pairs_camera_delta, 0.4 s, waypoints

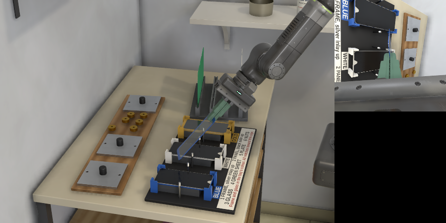R 130 17 1596, -64 73 24, -76 -58 -28, 0. Base. Camera 948, -2 -88 -47

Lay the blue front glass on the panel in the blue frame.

position x=-24 y=+49 z=-49 rotation rx=+2.2 ry=-1.3 rz=+11.6
